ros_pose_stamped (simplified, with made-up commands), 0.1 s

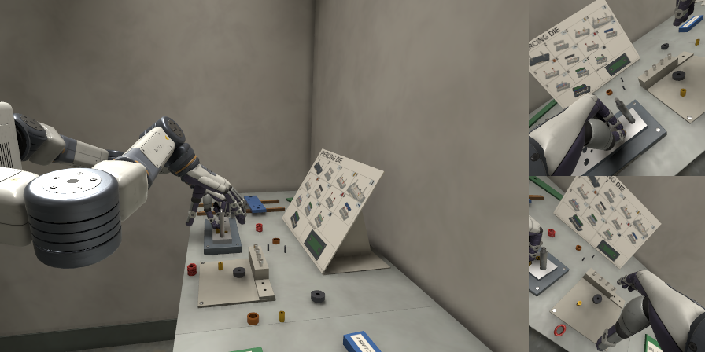R 564 17 942, 0 0 -100, 100 9 0, 96, tips 15 -12 123, 21 106 124, 4 106 125, -13 107 122, -28 104 102. L 573 240 845, 1 -20 -98, -99 17 -4, 0, tips 15 -39 124, 17 -52 126, 6 -43 74, -10 -40 66, -21 -39 60. Base. Camera 555 -724 1209, 16 96 -22, 99 -17 0
right_pose: {position: {x: 0.5641, y: 0.0173, z: 0.9422}, orientation: {x: 0.676, y: 0.737, z: 0.001, w: 0.002}}
right_gripper: {position: 0.0960}
right_thumb: {thumb_x: 0.0150, thumb_y: -0.0121, thumb_z: 0.1231}
right_index: {index_x: 0.0211, index_y: 0.1057, index_z: 0.1242}
right_middle: {middle_x: 0.0040, middle_y: 0.1063, middle_z: 0.1253}
right_ring: {ring_x: -0.0125, ring_y: 0.1067, ring_z: 0.1216}
right_little: {little_x: -0.0281, little_y: 0.1044, little_z: 0.1022}
left_pose: {position: {x: 0.5733, y: 0.2397, z: 0.8447}, orientation: {x: 0.641, y: -0.761, z: 0.077, w: 0.061}}
left_gripper: {position: 0.0000}
left_thumb: {thumb_x: 0.0153, thumb_y: -0.0392, thumb_z: 0.1244}
left_index: {index_x: 0.0168, index_y: -0.0522, index_z: 0.1259}
left_middle: {middle_x: 0.0058, middle_y: -0.0431, middle_z: 0.0742}
left_ring: {ring_x: -0.0101, ring_y: -0.0400, ring_z: 0.0661}
left_little: {little_x: -0.0212, little_y: -0.0388, little_z: 0.0595}
base: {forward: 0.0000, left: 0.0000, turn_left: 0.000}

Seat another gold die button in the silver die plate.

right_pose: {position: {x: 0.5642, y: 0.0173, z: 0.9422}, orientation: {x: 0.676, y: 0.737, z: 0.001, w: 0.002}}
right_thumb: {thumb_x: 0.0149, thumb_y: -0.0120, thumb_z: 0.1231}
right_index: {index_x: 0.0211, index_y: 0.1056, index_z: 0.1243}
right_ring: {ring_x: -0.0126, ring_y: 0.1067, ring_z: 0.1216}
left_pose: {position: {x: 0.5739, y: 0.2406, z: 0.8306}, orientation: {x: 0.641, y: -0.761, z: 0.077, w: 0.061}}
left_thumb: {thumb_x: 0.0153, thumb_y: -0.0425, thumb_z: 0.1243}
left_index: {index_x: 0.0173, index_y: -0.0487, index_z: 0.1248}
left_middle: {middle_x: 0.0057, middle_y: -0.0431, middle_z: 0.0744}
left_ring: {ring_x: -0.0104, ring_y: -0.0404, ring_z: 0.0662}
left_little: {little_x: -0.0210, little_y: -0.0391, little_z: 0.0590}
base: {forward: 0.0000, left: 0.0001, turn_left: 0.000}
